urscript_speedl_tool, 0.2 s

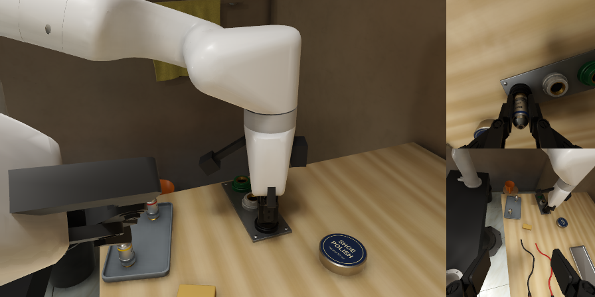R -108 120 132, 1 69 73, 98 -15 13, 89. L 61 356 449, 1 100 0, 3 0 100, 23. Camera 409, -2 48 88, 100 4 0

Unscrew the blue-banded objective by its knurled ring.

speedl(in_tool([0.000, 0.000, 0.000, 0.00, 0.00, 0.00]), a=5) # right
rq_move(0) # right
speedl(in_tool([-0.001, 0.000, 0.000, 0.01, 0.04, -0.07]), a=5) # left
rq_move(255) # left
